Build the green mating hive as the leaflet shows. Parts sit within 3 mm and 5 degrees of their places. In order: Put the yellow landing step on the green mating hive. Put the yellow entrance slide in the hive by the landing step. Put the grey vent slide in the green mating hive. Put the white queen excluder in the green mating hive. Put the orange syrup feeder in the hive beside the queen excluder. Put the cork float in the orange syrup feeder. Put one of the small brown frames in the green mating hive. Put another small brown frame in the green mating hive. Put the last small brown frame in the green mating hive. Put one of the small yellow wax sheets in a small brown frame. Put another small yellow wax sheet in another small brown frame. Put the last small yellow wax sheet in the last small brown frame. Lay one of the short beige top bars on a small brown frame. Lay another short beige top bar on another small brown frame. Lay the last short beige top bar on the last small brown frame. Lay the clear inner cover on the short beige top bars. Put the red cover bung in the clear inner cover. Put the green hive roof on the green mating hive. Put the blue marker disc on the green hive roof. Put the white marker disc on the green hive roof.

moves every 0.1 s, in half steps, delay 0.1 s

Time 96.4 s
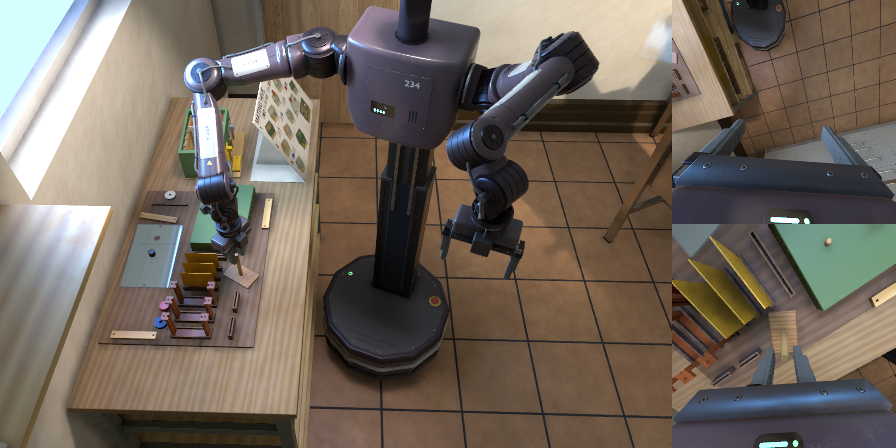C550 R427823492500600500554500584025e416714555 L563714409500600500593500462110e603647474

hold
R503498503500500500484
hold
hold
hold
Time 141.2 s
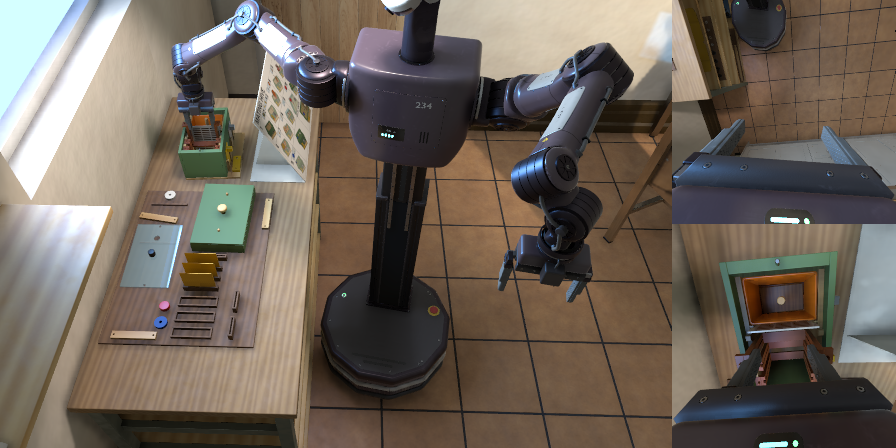C550 R385815619500600500600500504066e444704597 L588714394500600500598500479110e615648464

R504524502
R504520502
R504524500
R504530500
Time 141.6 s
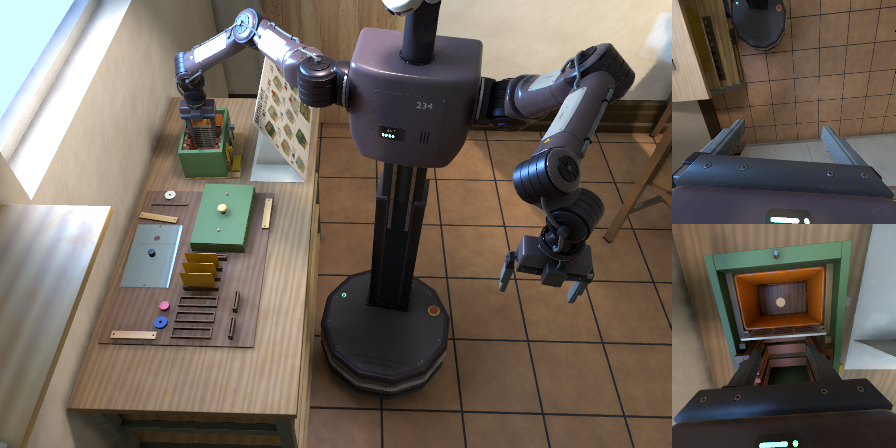C550 R385819619498600500600502504066e444706597 L589714393500600500598500479110e615648464

R499526502
hold
hold
hold
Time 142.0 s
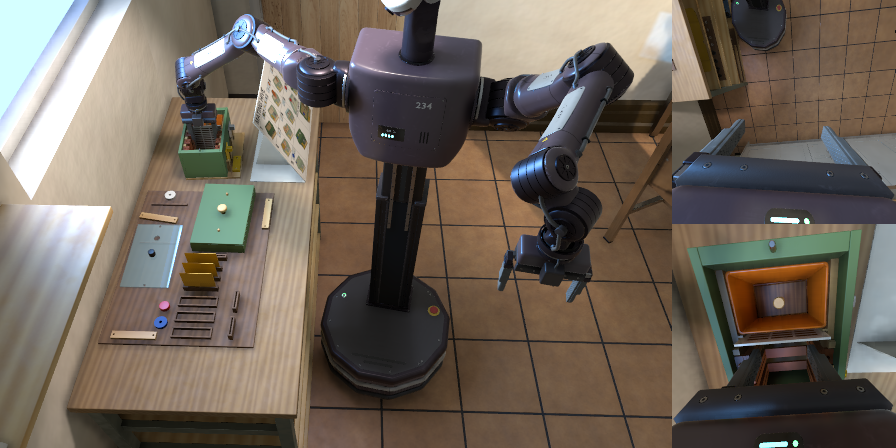C550 R385823619500600500600500504066e443709595 L588714394500600500598500479110e615648464

R502498501499500502490
hold
hold
hold
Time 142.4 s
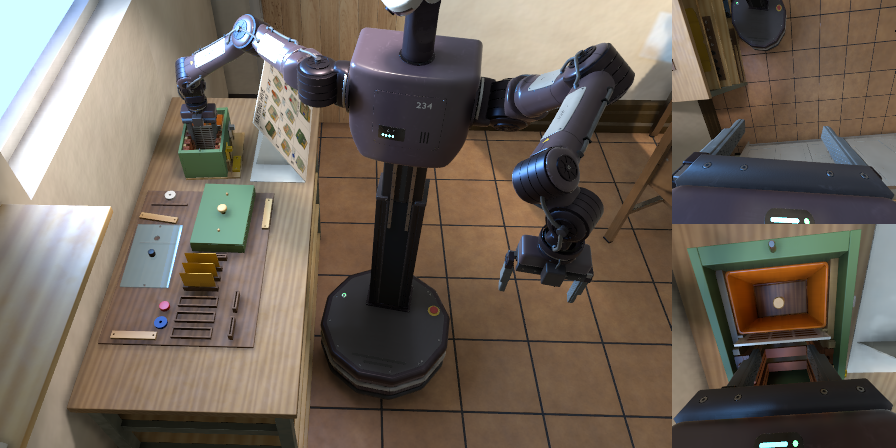C550 R385823619500600500600500504066e443709595 L588714394500600500598500479110e615648464

hold
hold
hold
hold
R504476502
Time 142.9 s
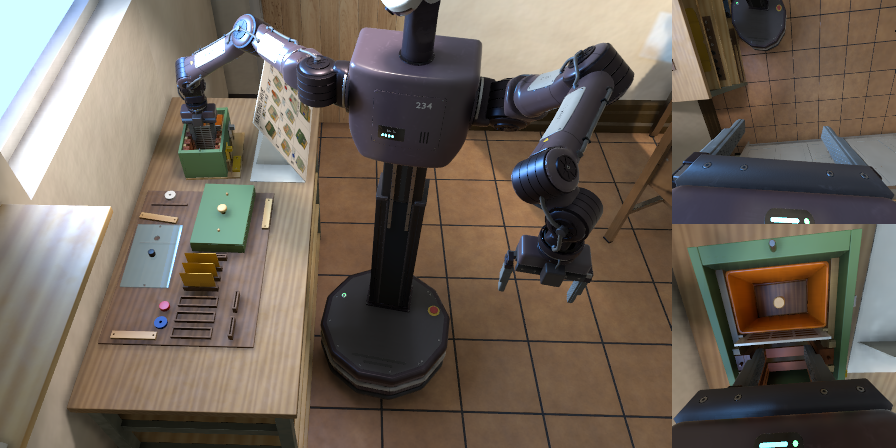C550 R385823619499600500600501504056e443709595 L588714394500600500598500479110e615648464

R503452499
R506438487500496500500
R507438468500490500496
R511460441500480500500
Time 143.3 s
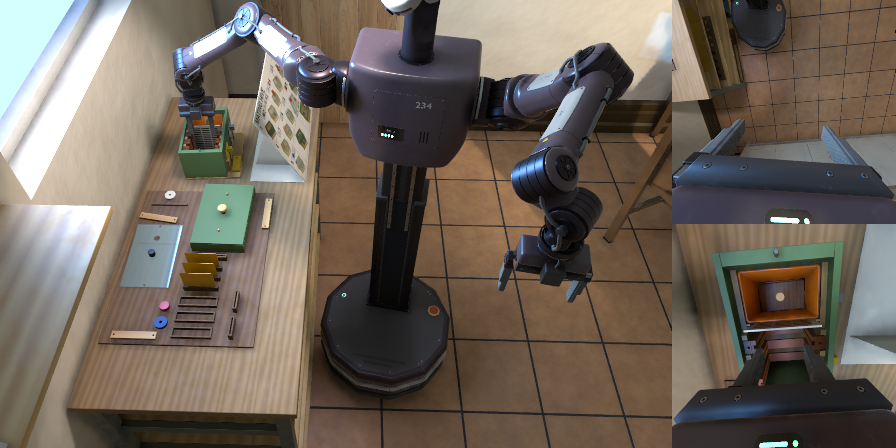C550 R385811616499600500600501507056e446699598 L588714394500600500598500479110e615648464

R511488420500470500493
R513504405500464500500e504488502
R513506401498462499495
R513504396498462499500
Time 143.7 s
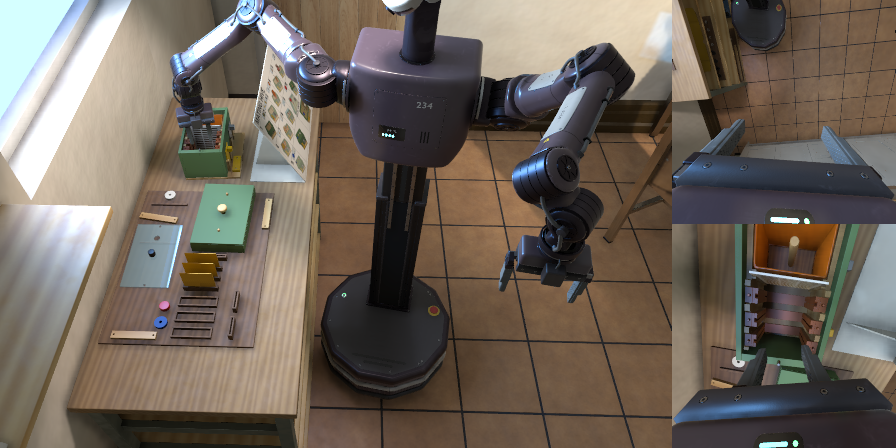C550 R388810596499600500595500532045e447694598 L588714394500600500598500479110e615647464

R515504397500464500497
R516504400500464500500
R514504399500464500496e474498480
R515504397500464500500e472506479
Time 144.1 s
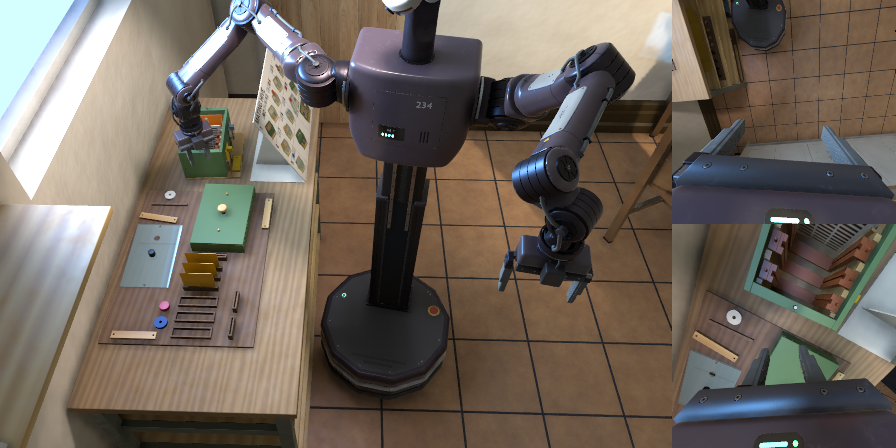C550 R390811576499600500584500554038e444692596 L588714394500600500598500479110e615647464

R515504397500464500496
R514504399498464499500
R514504399498464499497
R514502399500464500500e458514457
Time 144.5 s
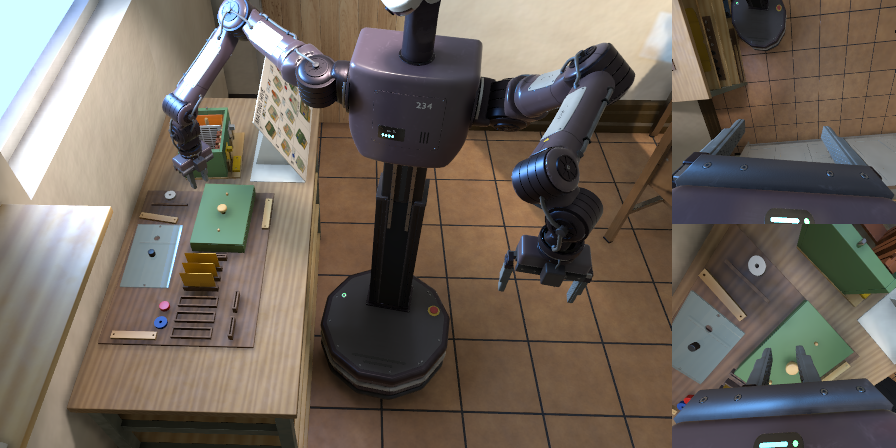C550 R393813553500600500566500575031e437693590 L588714394500600500598500479110e615647464

R516502398500464500496e458518455
R516504398500462500500e458518451
R514504399499462502496
R514502399500464500500
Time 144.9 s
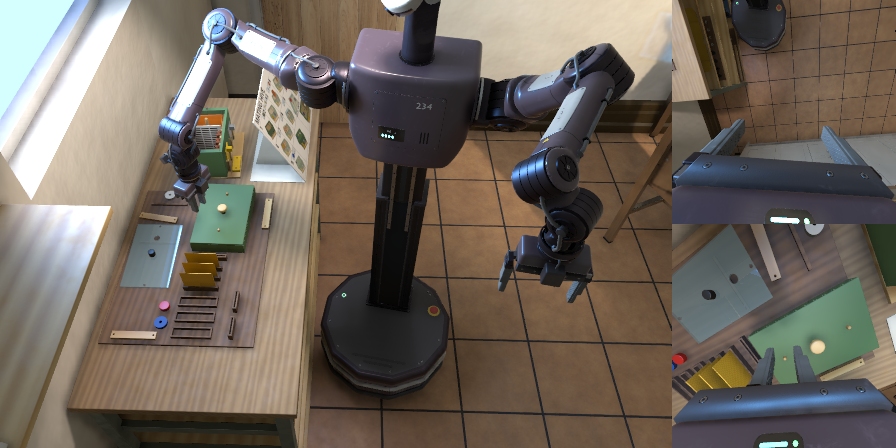C550 R396814530500600500542500591023e428696580 L588714394500600500598500479110e615648464

R514502399500466500497
R512504407500468500500
R512502418500470500500
R510500437500476500500
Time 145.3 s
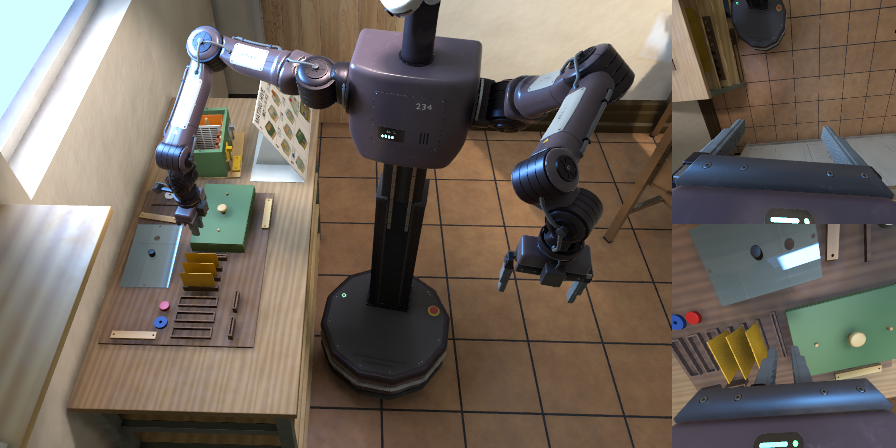C550 R398815507500600501515499599020e418701563 L588714393500600500598500479110e615648465

R508500453498482499500
R507500468498488499500
R506498476499492502497
R503498488
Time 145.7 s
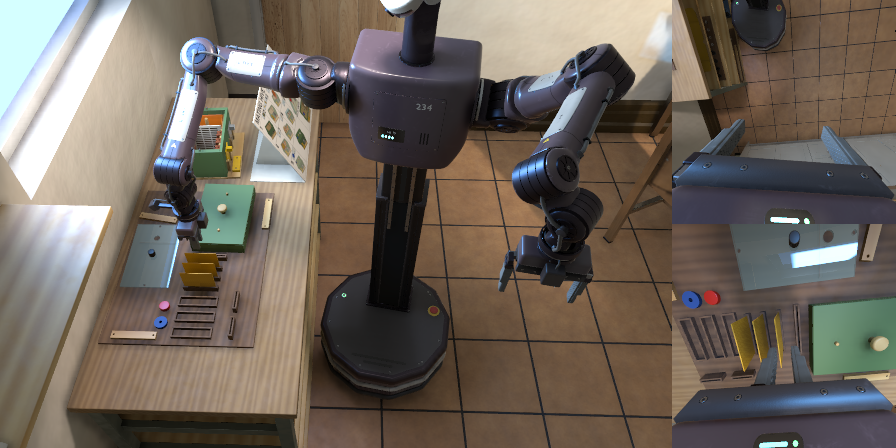C550 R399815498500600500504500600020e416703557 L588714394500600500598500479110e615648465

R503498497500498500500
hold
hold
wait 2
R504514502
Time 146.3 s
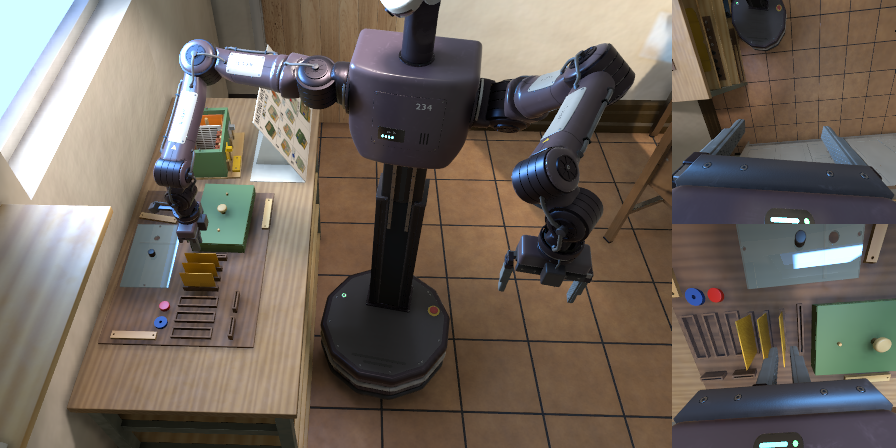C550 R399815498500600500503500600017e416703556 L588714394500600500598500479110e615648465

R503528503
R503534503500498500500
R503534503
R504530502
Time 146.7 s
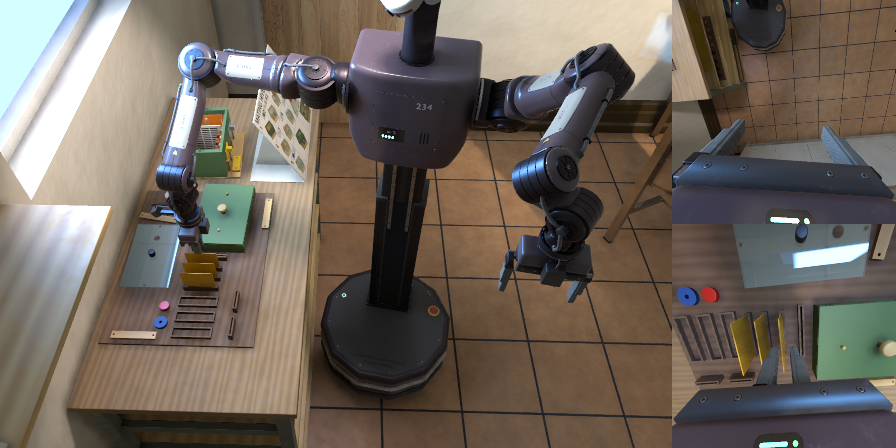C550 R399820498500600500503500600017e415704554 L588714394500600500598500479110e615648465

R501524503
R502512501
R504502502
hold
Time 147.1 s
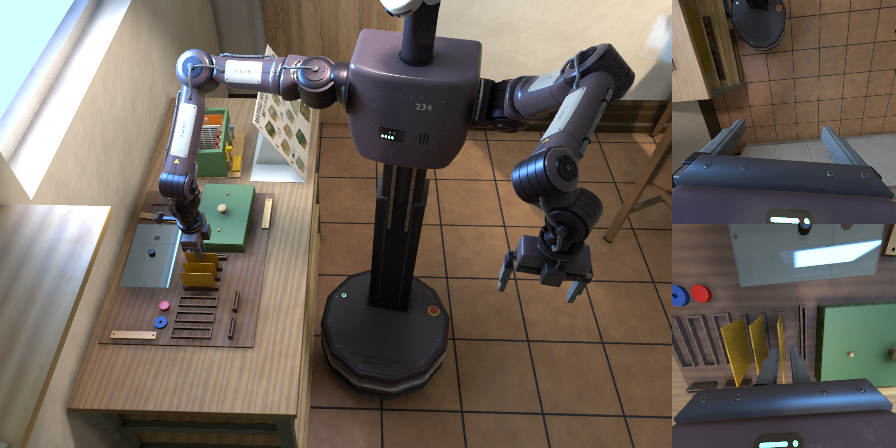C550 R399826498500600500502500600017e415705550 L588714394500600500598500479110e615648465

R501498503499500502484
R501498503
hold
hold
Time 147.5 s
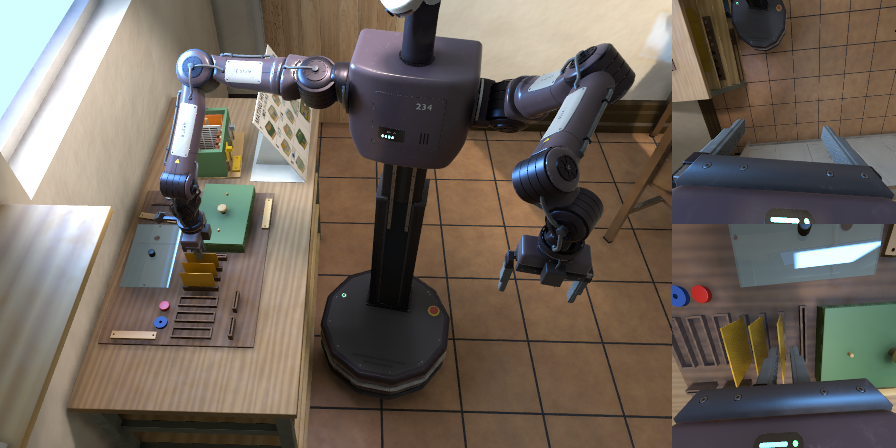C550 R399826498499600500502500600016e415705551 L588714394500600500598500479110e615648465

hold
hold
hold
hold
R503476503
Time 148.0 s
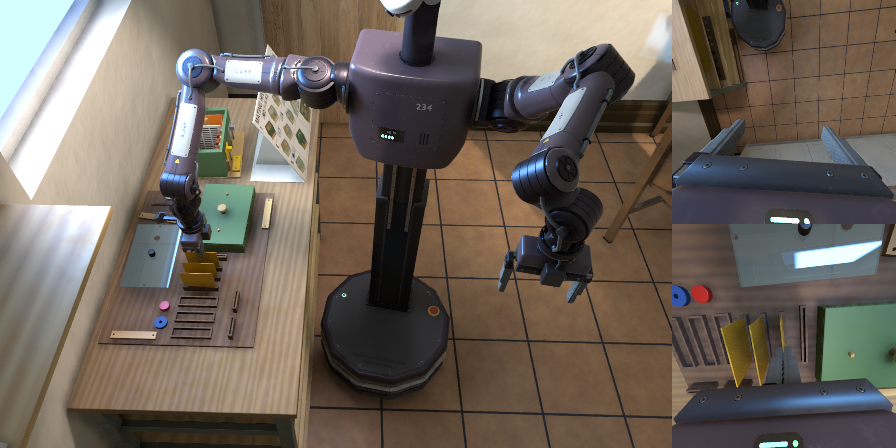C550 R399826498499600500502500600001e415705551 L588714394500600500598500479110e615648465

R503452503
R502434514
R500428530e513486554
R495440561e524486570
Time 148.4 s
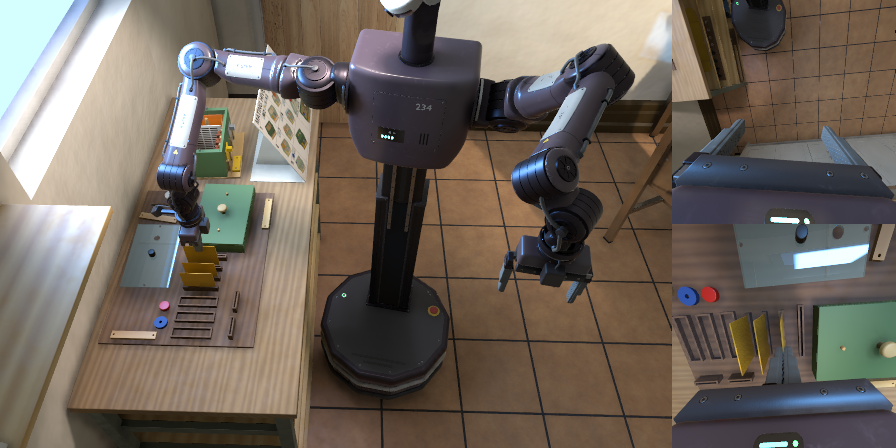C550 R399815500499600500502500600001e417702560 L588714393500600500598500479110e615648465

R490458592500498500500e533482578
R488470606499498502500e542476579
R489474609501498503500e546474575
R489474609501498503500e548474565
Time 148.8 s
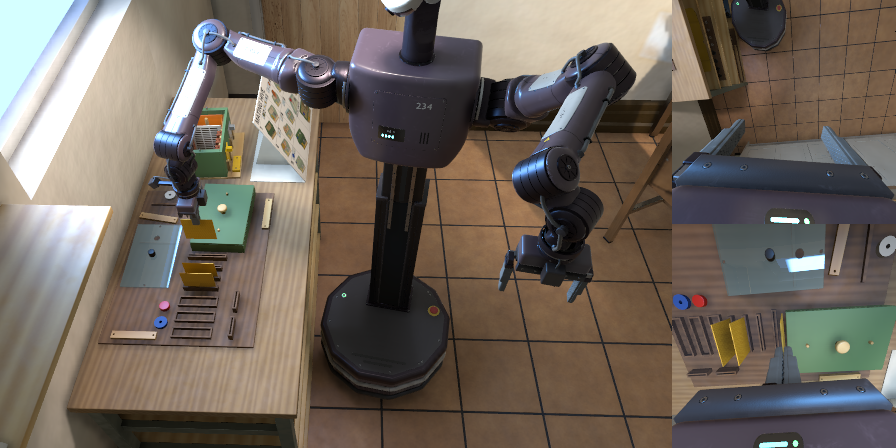C550 R397807516499600500502500600001e424698574 L588714394500600500598500479110e616647465

R490472607499498502500e552472560
R490472607499498502500e555470555
R489472609501498503500e553470548
R487472608501498503500e552470540
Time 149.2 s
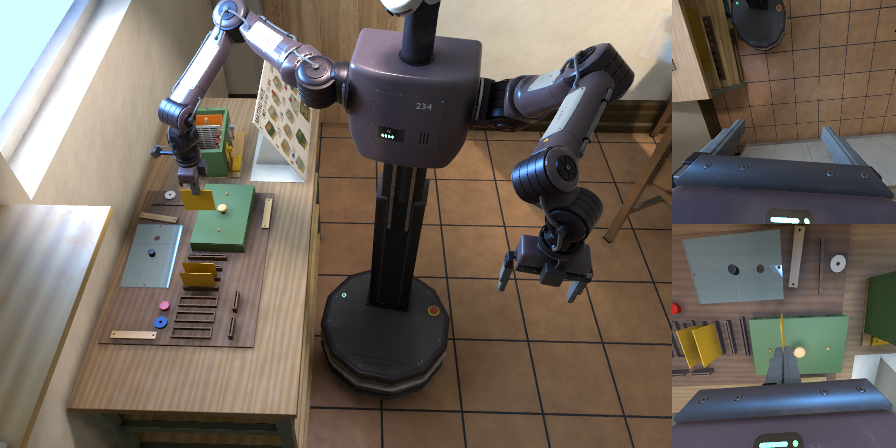C550 R394801543497600500500500600001e439690591 L588714394500600500598500479110e615647464

R487474608499498502500e549472532
R489474609499498502500e547474527
R489472609501498503500
R489474609501498503500e529458504
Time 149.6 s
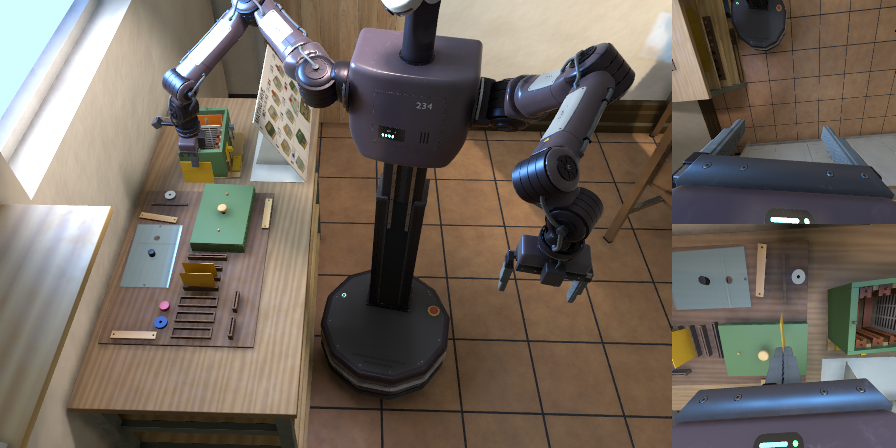C550 R391795566495600499498501600001e450683598 L588714394500600500598500479110e615647464

R488474606501498503500e518456495
R489478600e507458488
R490486592499498502500e494458478
R492494577e488468477
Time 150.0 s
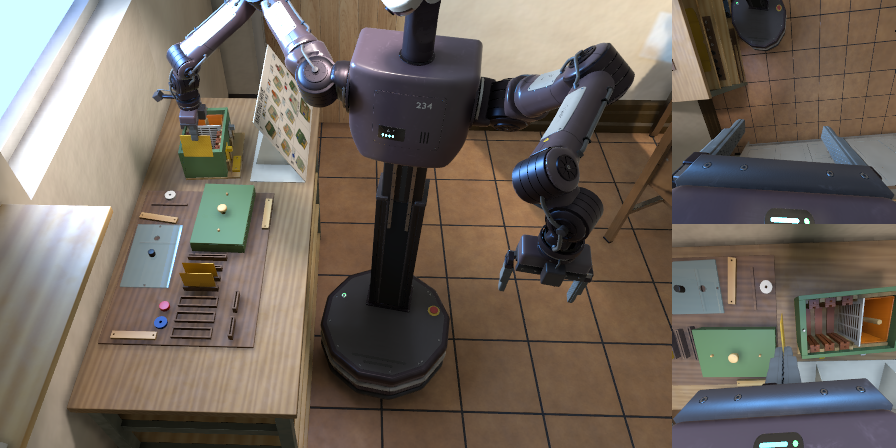C550 R388791586494600500497500600001e452676596 L588714394500600500598500479110e615648464

R495498561e488482484
R498498540501500503500e492494492
R499498526
hold
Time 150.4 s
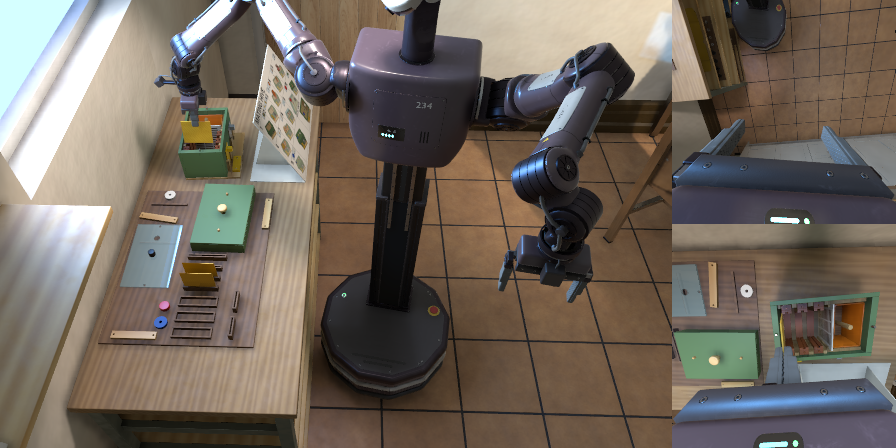C550 R386790600493600500496500600001e450671593 L588714394500600500598500479110e615648464

R505500504
R504500502
hold
R502498501
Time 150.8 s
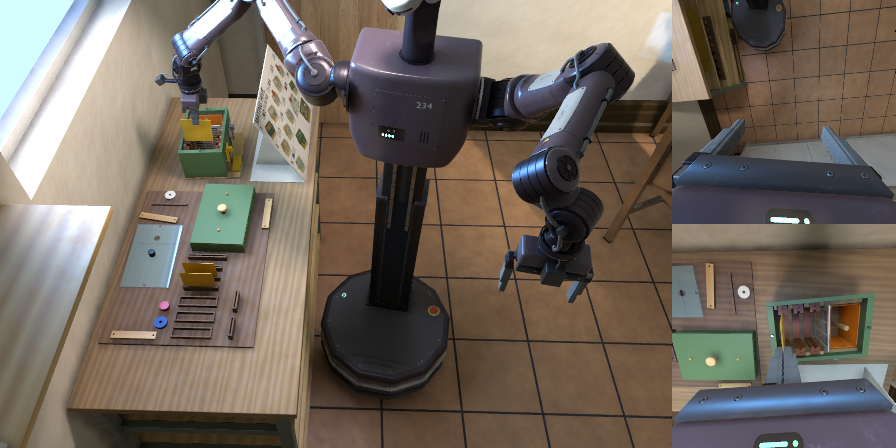C550 R387790601493600500496500600001e450672593 L589714394500600500598500479110e615648464

hold
R504506502
R503518503
R503524503
R503526503
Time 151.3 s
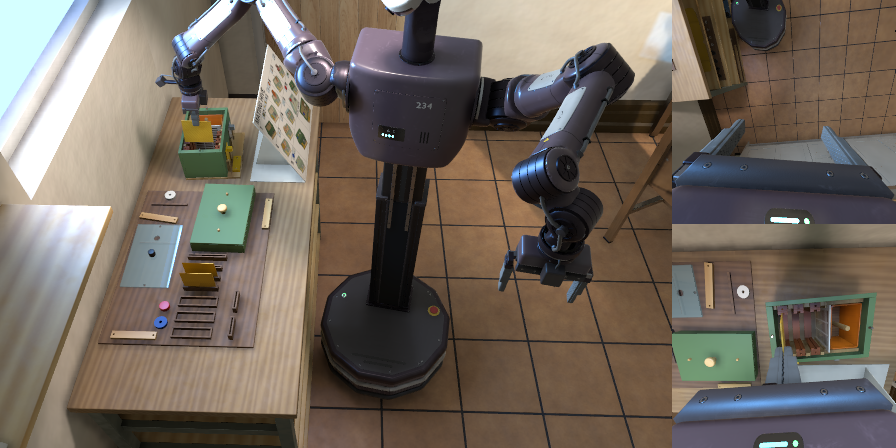C550 R387792601493600500496500600001e450673593 L588714394500600500598500479110e615648464

R501522503
R504516502
R506512501
R506508501
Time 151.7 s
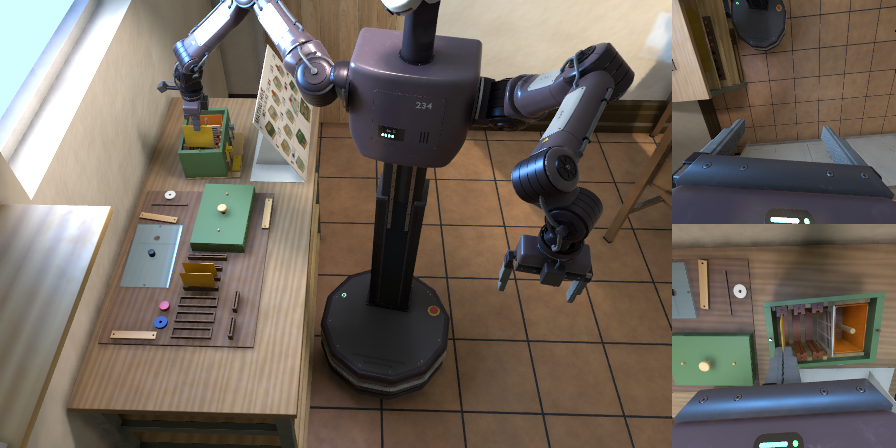C550 R387797601493600500496500600001e448676594 L588714394500600500598500479110e615648464

hold
R504502502
R502506501499500497500
R499508502500500496500
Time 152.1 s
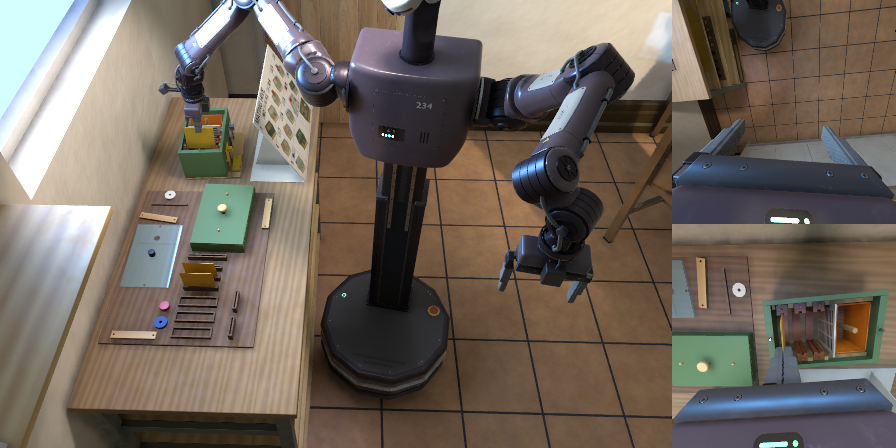C550 R387799601493600500496500600001e448677594 L588714394500600500598500479110e615648464

R499508502
hold
R501498503500500500500
hold
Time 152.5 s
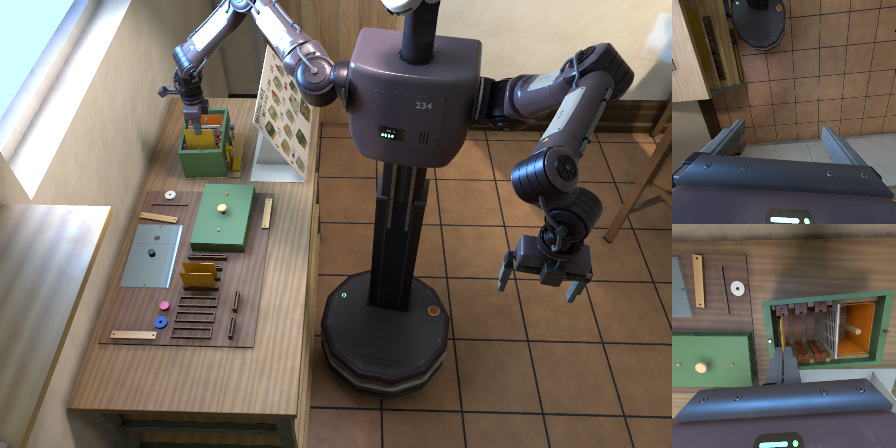C550 R387801601495600500496500600001e446678593 L588714394500600500598500479110e615648464

hold
hold
R499514502500500496500
R497530501501500494500
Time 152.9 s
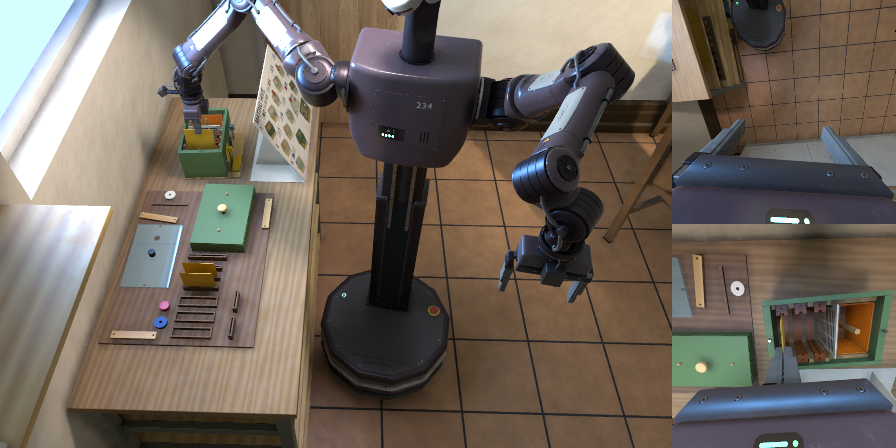C550 R387801601495600500496500600001e446678593 L589714394500600500598500479110e615648464

R498542499500500496500
R500544500499500497500
R501548503
R501550503
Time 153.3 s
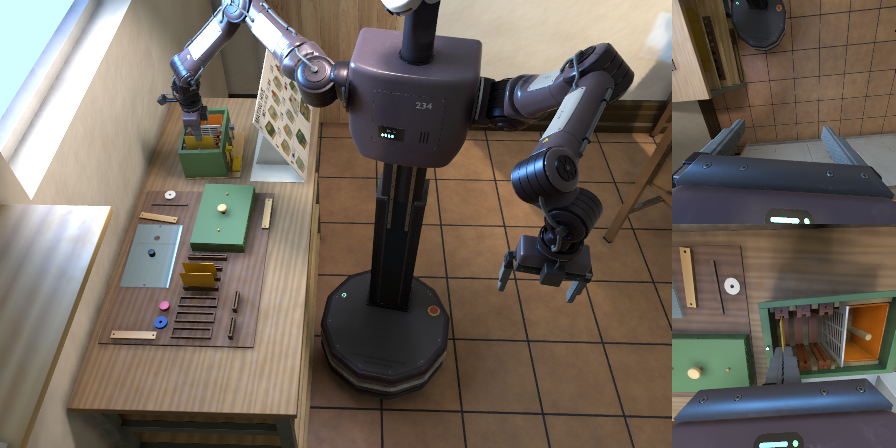C550 R386810601499600499496501600001e439687591 L588714394500600500598500479110e615648464

R504544502
R504534502
R502522501
R502516501
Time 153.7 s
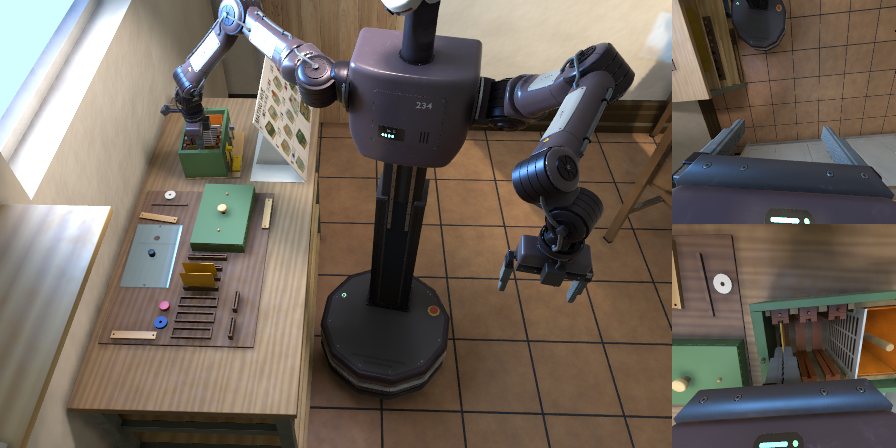C550 R386819601499600499496501600001e437692590 L588714394500600500598500479110e615648464

hold
hold
hold
hold
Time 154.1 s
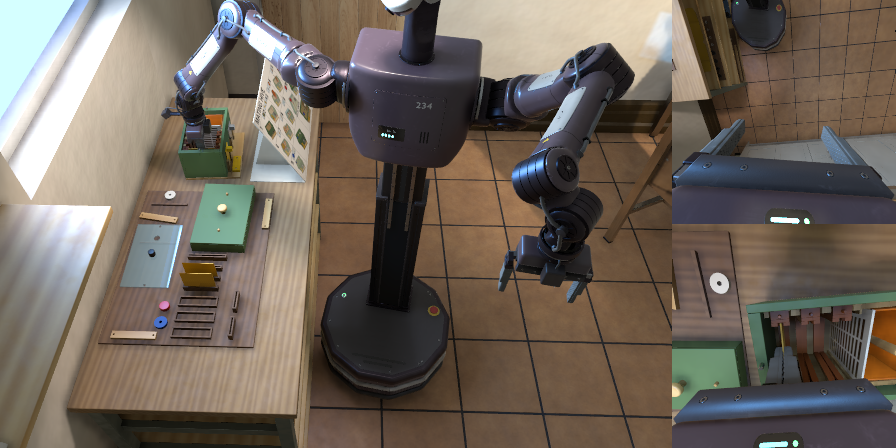C550 R386821601499600500496500600001e437694590 L588714394500600500598500479110e615648464

R502500501500500500513
hold
hold
hold
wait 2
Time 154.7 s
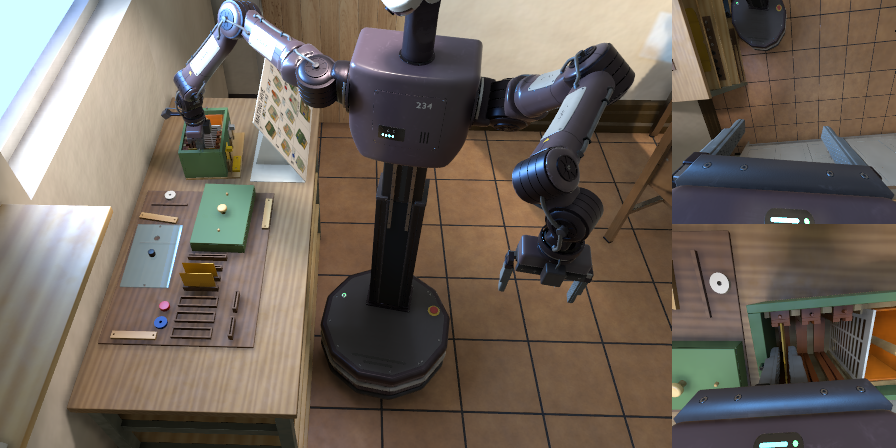C550 R386821601499600500496500600014e437694590 L588714394500600500598500479110e615648464

hold
hold
hold
R504474502e508486506
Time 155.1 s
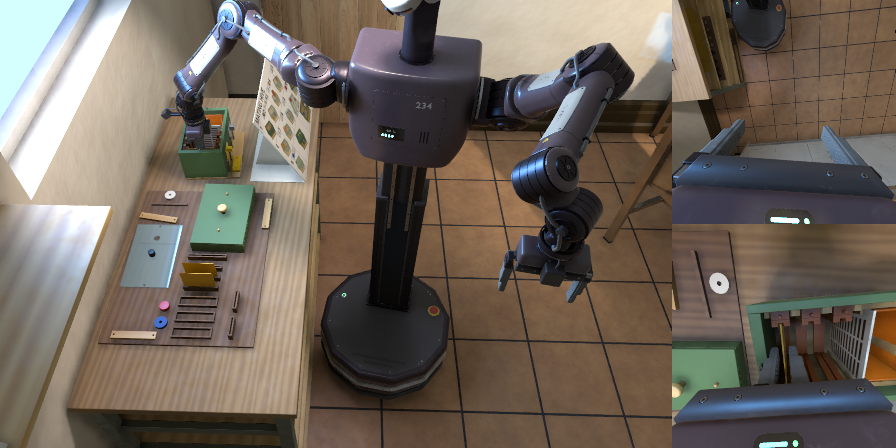C550 R386821601499600500496500600014e437694590 L588714394500600500598500479110e615648464

R502450501e515466506
R504430491e518448504
R508424473e520440500
R511450441e512458497
